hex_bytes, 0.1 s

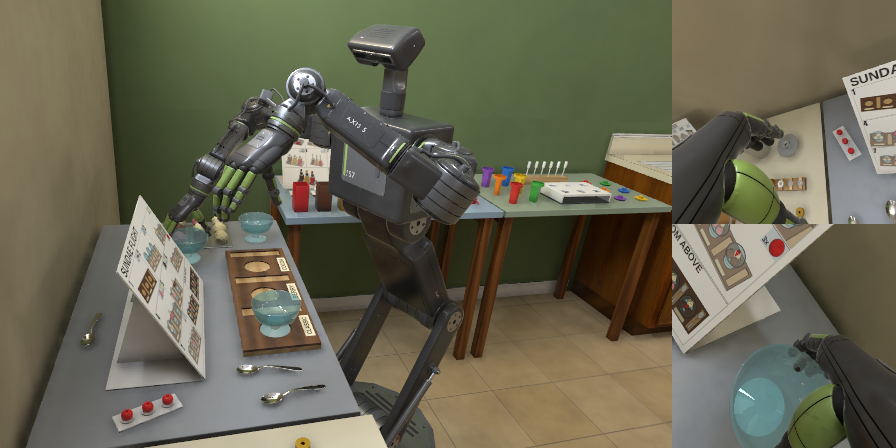R -384 637 1362, 9 99 7, -77 11 -63, 96, tips 16 -17 120, 21 112 119, 4 103 125, -13 104 121, -28 103 103. L -129 318 841, 0 100 0, 76 0 65, 96, tips 15 12 123, 21 -106 124, 4 -106 125, -13 -107 122, -28 -104 102. Base. Camera 722, 3 38 93, 100 -8 0

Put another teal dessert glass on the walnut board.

8D07B076F8017EC73605480080080080080080080080080080080080080080F7F67FF8087FC800800800000800800800800800800800800800800800800800800800800800800
